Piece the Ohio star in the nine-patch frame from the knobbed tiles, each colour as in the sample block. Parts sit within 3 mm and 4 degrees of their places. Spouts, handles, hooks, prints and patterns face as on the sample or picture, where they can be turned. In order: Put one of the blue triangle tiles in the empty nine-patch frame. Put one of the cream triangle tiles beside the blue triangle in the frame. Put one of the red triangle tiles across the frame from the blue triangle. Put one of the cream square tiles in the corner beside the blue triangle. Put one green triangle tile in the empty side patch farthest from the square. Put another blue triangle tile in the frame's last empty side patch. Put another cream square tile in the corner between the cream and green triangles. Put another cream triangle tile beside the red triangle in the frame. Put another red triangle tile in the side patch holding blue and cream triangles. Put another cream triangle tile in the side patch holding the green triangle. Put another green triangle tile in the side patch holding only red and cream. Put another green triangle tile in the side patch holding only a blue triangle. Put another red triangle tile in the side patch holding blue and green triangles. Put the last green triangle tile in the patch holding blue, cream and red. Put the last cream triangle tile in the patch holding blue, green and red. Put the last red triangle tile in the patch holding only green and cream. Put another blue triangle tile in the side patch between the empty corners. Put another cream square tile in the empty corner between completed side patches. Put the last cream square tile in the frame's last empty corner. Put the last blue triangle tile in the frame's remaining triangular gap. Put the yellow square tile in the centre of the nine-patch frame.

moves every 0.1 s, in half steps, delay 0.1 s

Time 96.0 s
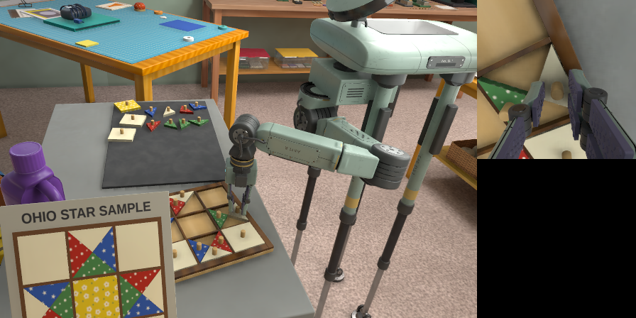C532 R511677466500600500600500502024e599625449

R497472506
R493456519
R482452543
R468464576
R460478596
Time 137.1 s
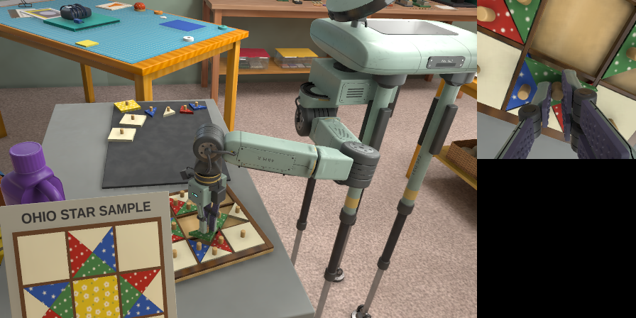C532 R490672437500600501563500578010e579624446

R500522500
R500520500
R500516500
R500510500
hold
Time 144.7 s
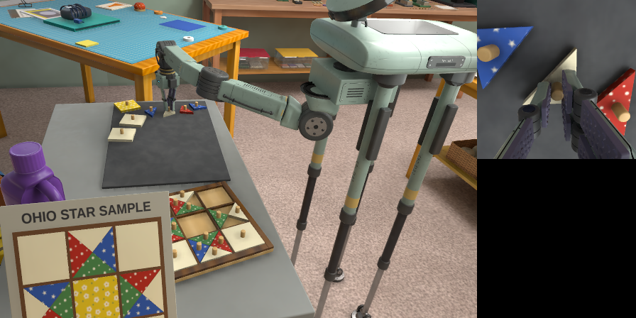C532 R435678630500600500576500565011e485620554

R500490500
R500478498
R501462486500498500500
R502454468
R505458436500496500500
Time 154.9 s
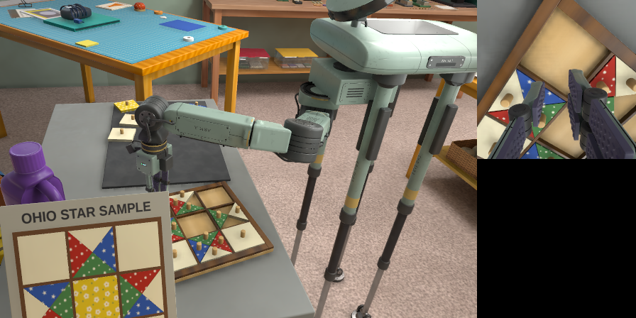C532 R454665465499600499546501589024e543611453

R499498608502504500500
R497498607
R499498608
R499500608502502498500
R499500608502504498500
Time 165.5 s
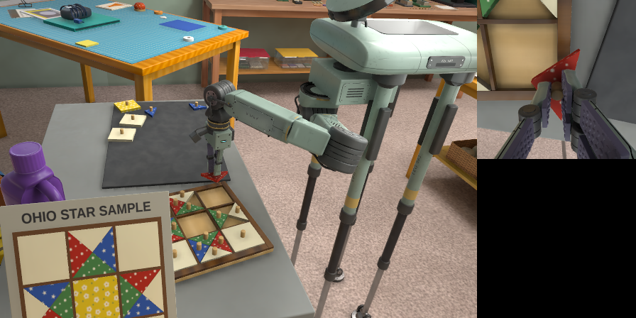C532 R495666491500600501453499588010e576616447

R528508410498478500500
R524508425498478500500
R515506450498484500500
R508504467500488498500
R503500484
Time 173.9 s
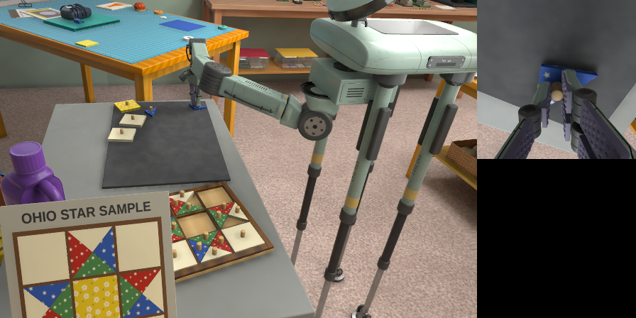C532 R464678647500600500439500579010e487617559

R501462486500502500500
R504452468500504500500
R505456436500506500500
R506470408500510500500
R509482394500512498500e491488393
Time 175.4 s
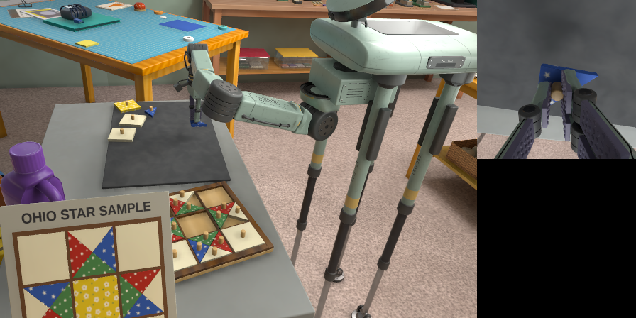C532 R470666577500600501465499594010e498611488

R510500388498516500500
R508500386498516500500
R508502386500516498500
R507502392500514498500
R508502388498514500500
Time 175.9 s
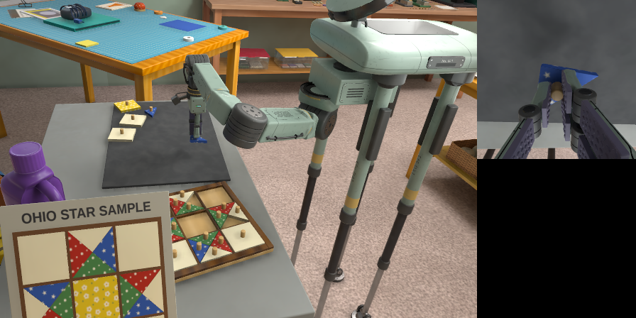C532 R473666547500600501480499598010e517617465

R510500388498516500500
R510500388498516500500
R510502390498514500500e585498456
R510502390498514500500e586490465
R510502390500514500500
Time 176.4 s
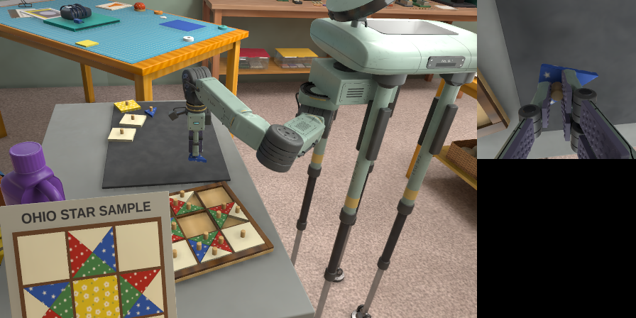C532 R475666517500600500493500600010e540619452

R508504388500516500500
R508504390498516500500e572492483
R509504394498514500500e569482488
R509504406498514500500
R506504422500514500500
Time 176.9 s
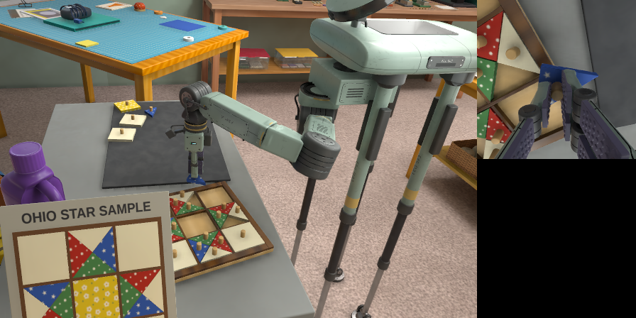C532 R478667488500600501507499600010e558620447

R504504446500512500500
R502502466498510500500
R501500486
R501500496
hold
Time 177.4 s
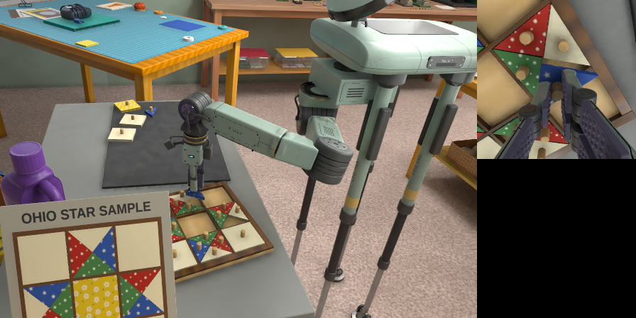C532 R478668477500600500515500599010e562621446

hold
R500514500
R500526500
R500530500
R500526500
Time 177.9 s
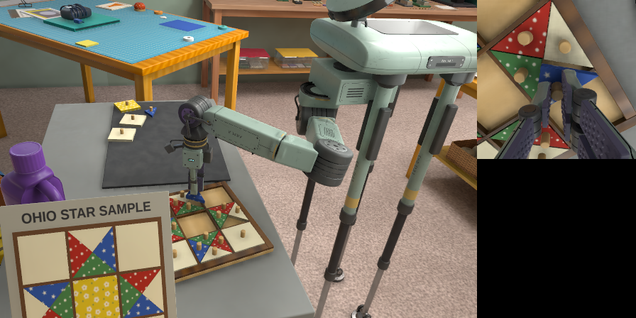C532 R479672477501600500515500599010e562623446

R500522500
R500518500
R500516500
R500510500
R500504500
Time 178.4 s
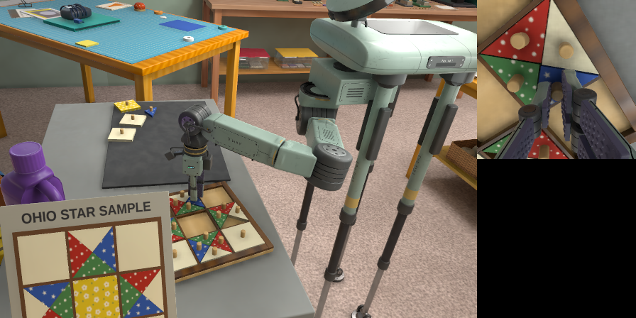C532 R479677477500600500515500599010e562626445

hold
R500500500
hold
R500500500500500500514
hold
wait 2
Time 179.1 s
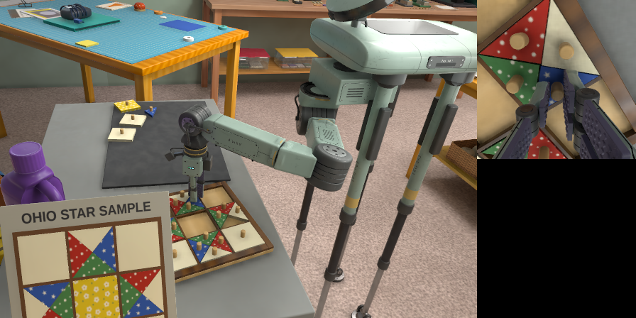C532 R479677477500600500515500599021e562626445

hold
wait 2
R500498500
R500496500
R500490500
R498482502
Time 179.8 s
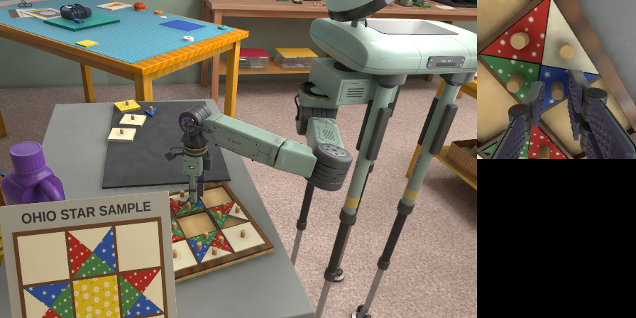C532 R479676477500600500515500599024e562625446

R493464507
R483450517
R460452544
R439468566
R427484578
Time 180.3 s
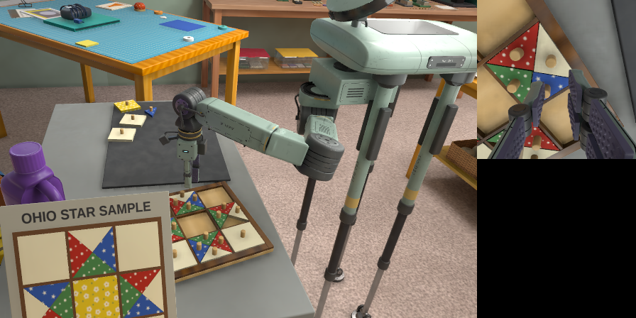C532 R470666486501600500515500599024e551619449

R425492580
R425498580
R424500582502500502500
R427504580
R424506582
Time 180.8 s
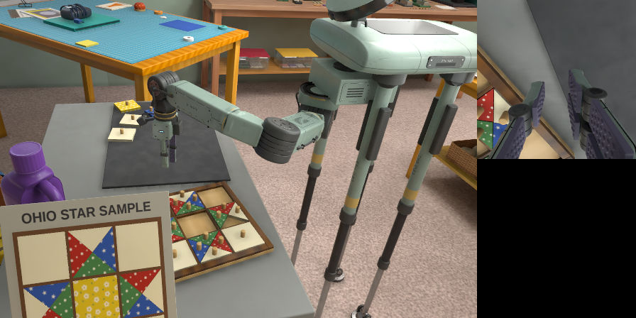C532 R450665507501600500515499599024e526616460

R422510581e412506561
R427516576e422510561
R437518568e435514555
R450516554
R465512536
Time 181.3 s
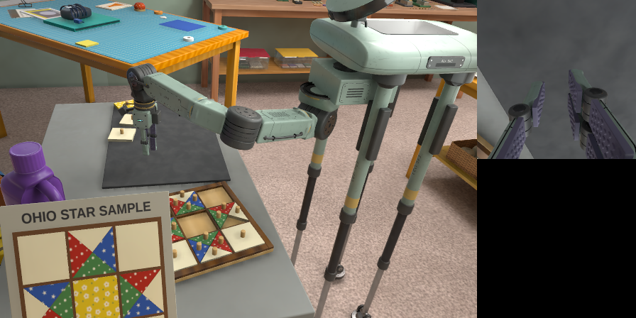C532 R432668527501600500515499599024e506618476

R478508522
R490504510500498502500
hold
hold
R500500498
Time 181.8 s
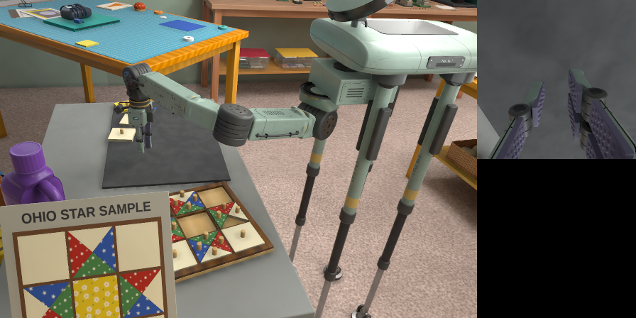C532 R429670530500600500515500599024e503618478

hold
B501496500
B504490500
B506483499
B509477499
B511471499
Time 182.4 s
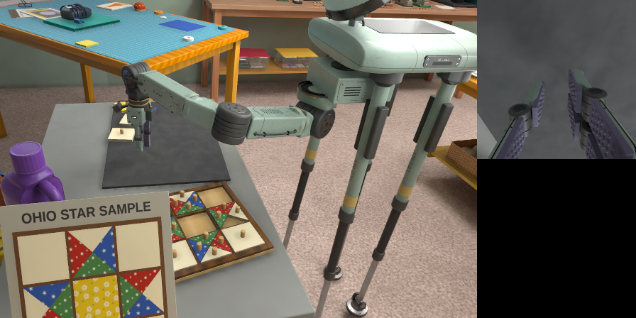C532 R426670534500600500515500599024e499618484

B513466499
B513463499
B514460499
B515460499
B515460499
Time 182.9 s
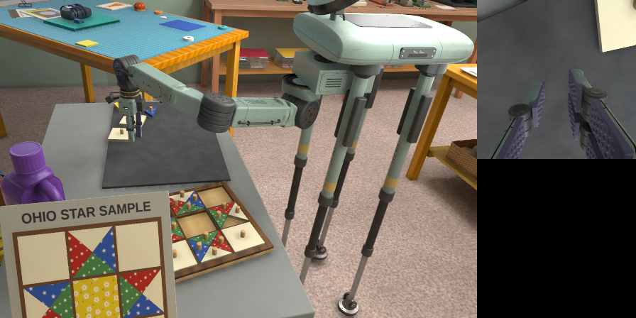C532 R415669552500600500515500599024e487618502

B514462499
B513464499
B512468499
B510473499
B508479500
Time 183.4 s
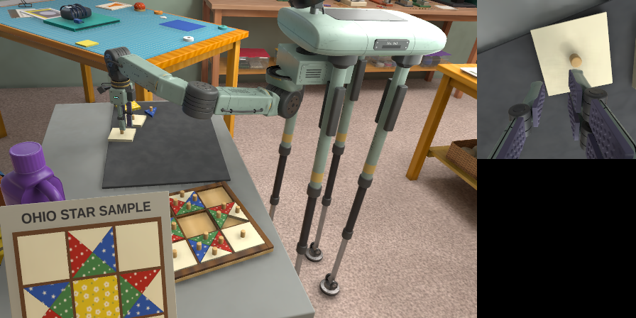C532 R403670570500600500515500599024e475618519

B505486500
B502493500
hold
hold
hold
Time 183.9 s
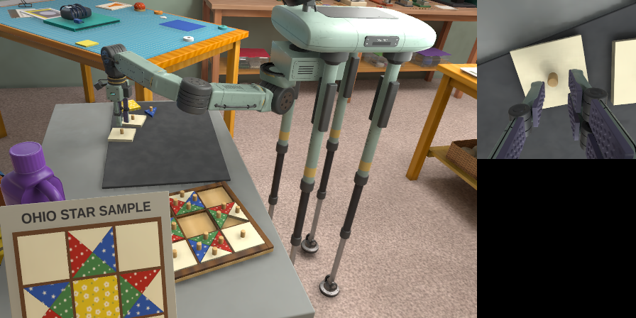C532 R400670574500600500515500599024e473618522

hold
hold
R501514496
R499530494
R499538496
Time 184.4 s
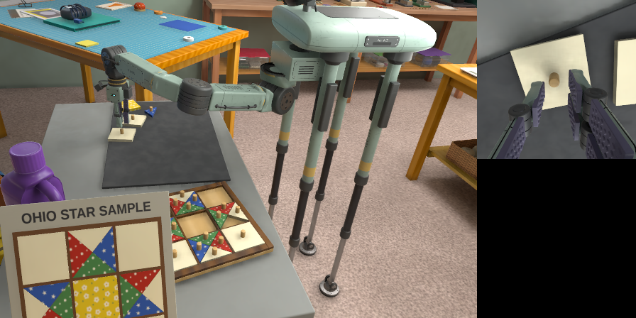C532 R400673574500600500515500599024e473620522

R500534500500500500476
R500524500
R500514500
R500506500
hold
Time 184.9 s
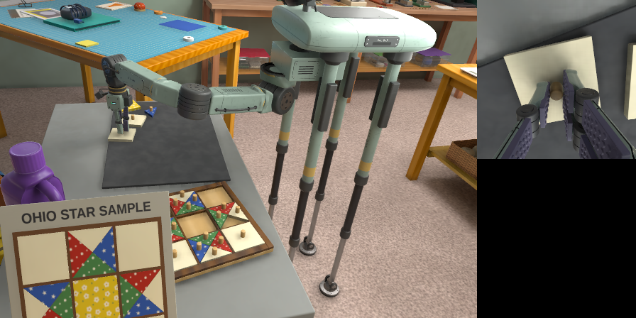C532 R400678574500600500515500599011e473622521

R500502500
hold
hold
hold
R500492500
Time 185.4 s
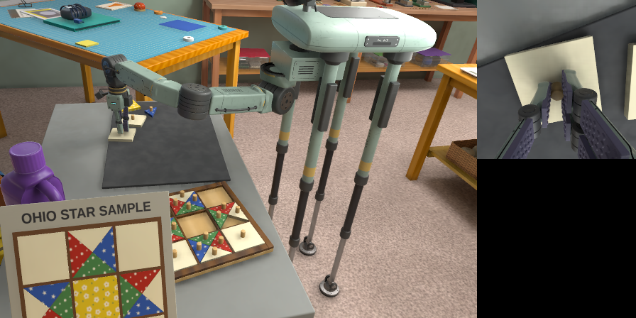C532 R400678574500600500515500599010e473622521

R500480498
R506462487
R513452472500498500500
R526454442500496500500
R539466415500494500500
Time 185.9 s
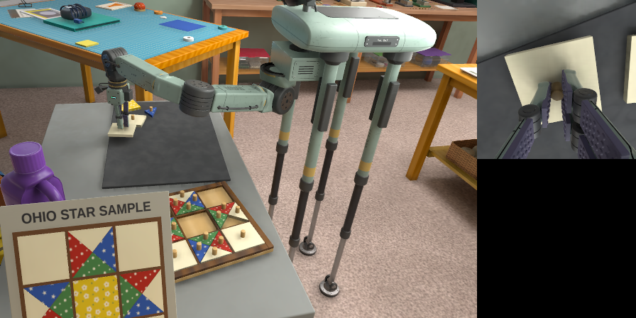C532 R402669567499600500514500599010e478618517

R547480401500492498500
R545490400500490498500
R546494398500490498500
R545496402500490500500
R545498402498490500500
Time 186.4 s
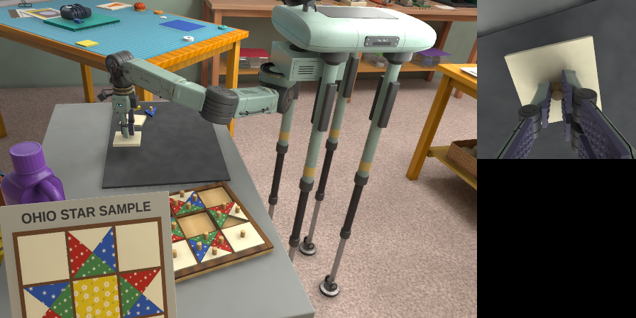C532 R415666540499600501505499600010e497617502

R545500400498490498500
R545500400500490498500
R546500398500490500500e564512470
R547500401500490500500
R547500401498490500500
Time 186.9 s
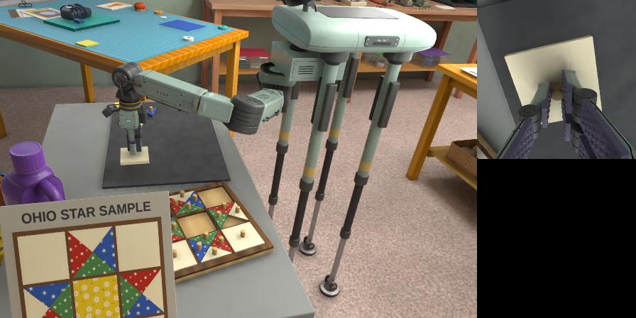C532 R428666513500600501496499600010e515619494

R545500402498490500500
R546502398500490500500
R546504398500490500500
R546504398500490500500
R545504402498490500500
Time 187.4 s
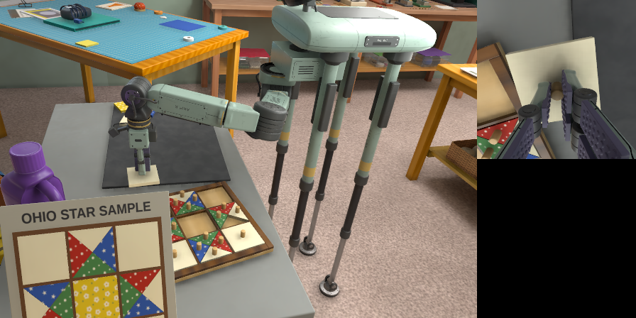C532 R440666486499600501487499599010e529620490

R545504402498490500500
R539504415498492500500
R532504430498492498500
R523502451498492500500
R513502470500494500500
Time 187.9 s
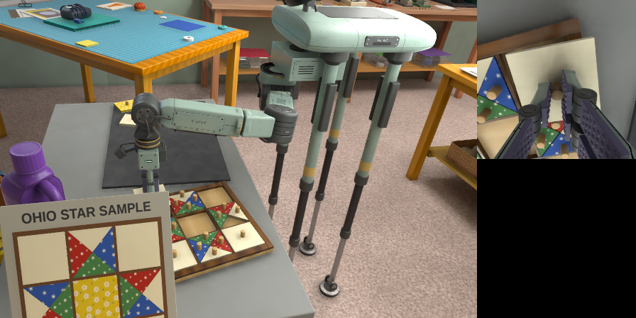C532 R449668465500600500479500598010e535621489

R507500485500496500500
hold
hold
hold
R500514500500498500500
R502528500500494500500
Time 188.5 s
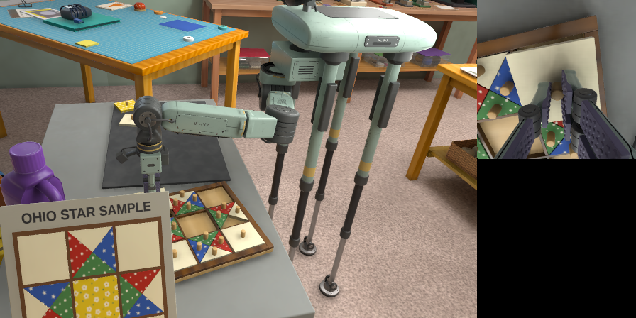C532 R450668463500600500477500597010e536621489

R502530500
R500524500
R500522500
R500520500
R500516500
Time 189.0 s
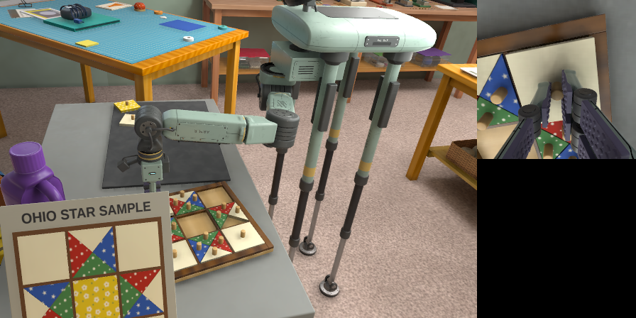C532 R451675463500600500474500597010e537625489

R500512500
hold
hold
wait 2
R500500500500500500513
hold
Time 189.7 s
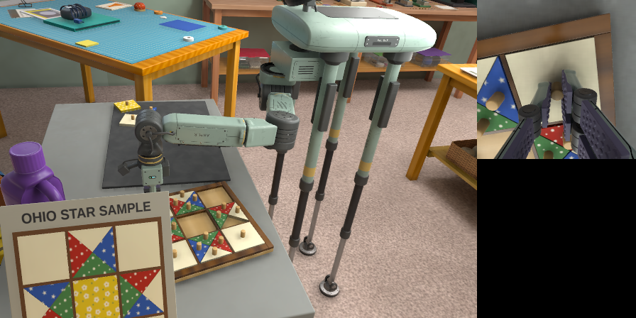C532 R451677463500600500474500597011e537625489

hold
hold
hold
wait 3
R500494500
R500486500
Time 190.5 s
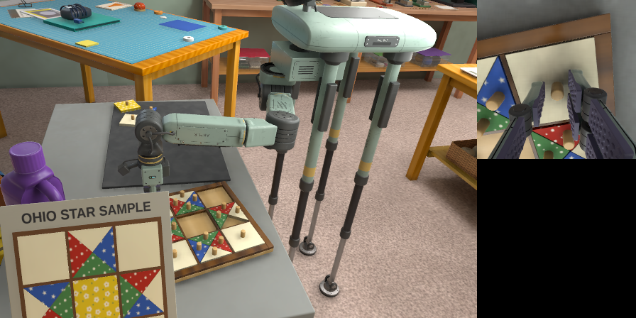C532 R451677463500600500474500597024e537625489

R499474506
R495458515
R485452540
R476462571
R470476590e483490503
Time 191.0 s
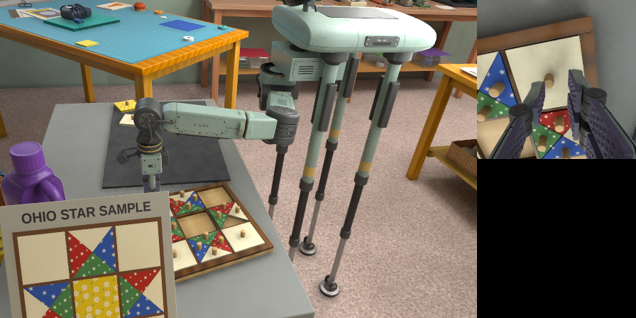C532 R448668470500600500474500597024e535620489

R467486598
R467494600
R464496601
R467496600
R466498602
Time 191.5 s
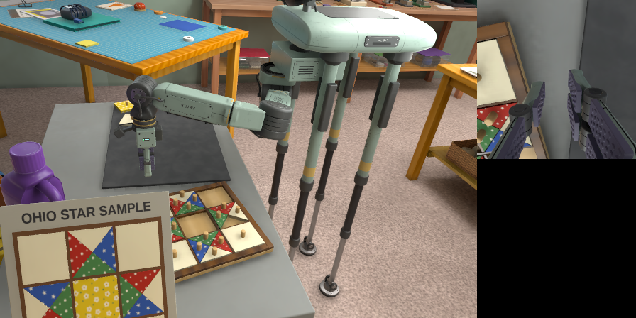C532 R440665496500600499474501597024e528618491

R465500599
R465500599
R467500600
R467500600
R467500600
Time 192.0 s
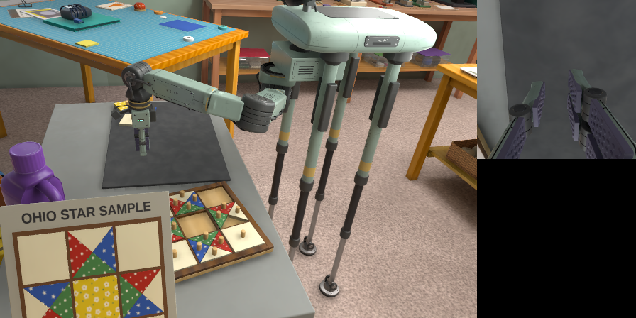C532 R430665523500600499474501597024e514615495

R466500602
R467500600e434500529
R467502598
R465504599
R467502600
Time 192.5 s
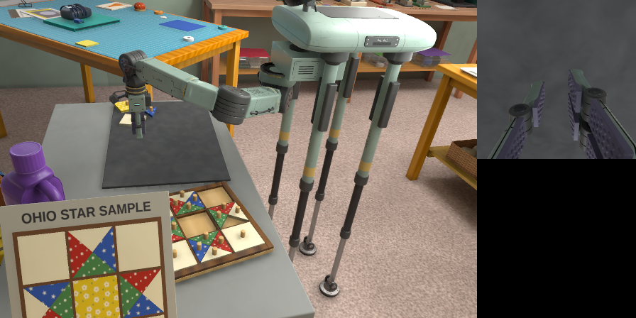C532 R421665550500600500474500597024e496613504

R467502600
R467504598
R467506600
R465508598
R467510598
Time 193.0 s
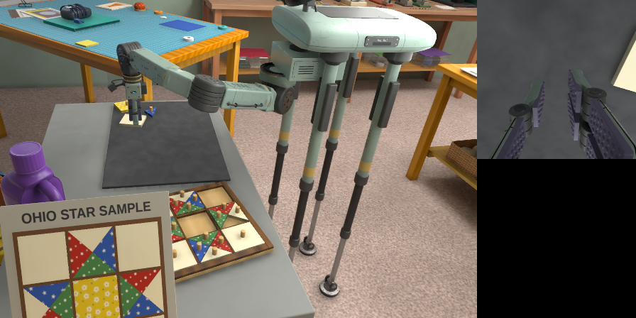C532 R412666577500600500474500597024e478612519

R467512598
R470510592
R474510581
R480508559
R485506538
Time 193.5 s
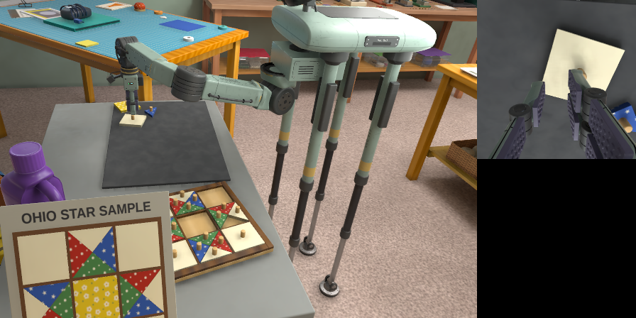C532 R404669601501600500474501597024e465613536

R492504521
hold
R500500502
hold
hold
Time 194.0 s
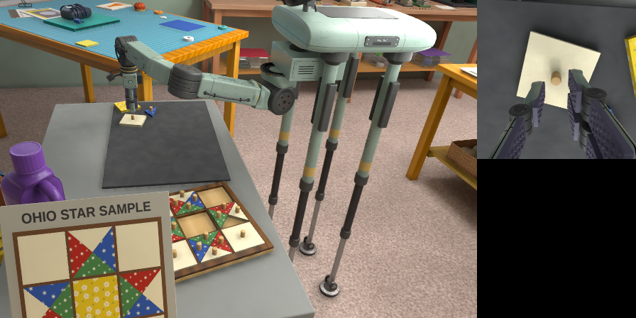C532 R403670605500600500474500597024e464614538

R500514498
R500528498
R500536498
R500534500500500500476
R500524500
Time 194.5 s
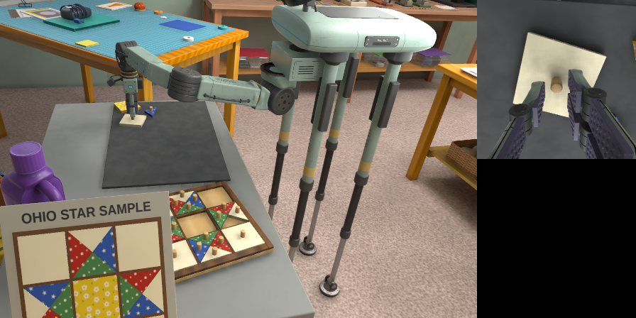C532 R403676605500600500474500597022e463617538

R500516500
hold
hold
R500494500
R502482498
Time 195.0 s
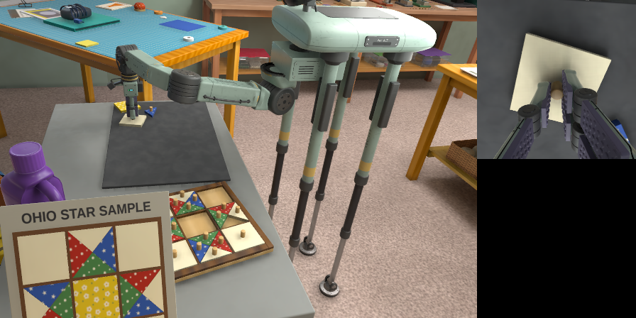C532 R403678604500600500474500597011e463617538

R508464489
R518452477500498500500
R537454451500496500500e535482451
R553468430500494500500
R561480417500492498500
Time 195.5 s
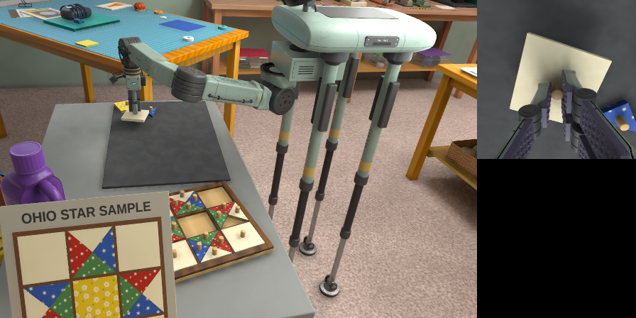C532 R410668595499600500472500596010e471613528

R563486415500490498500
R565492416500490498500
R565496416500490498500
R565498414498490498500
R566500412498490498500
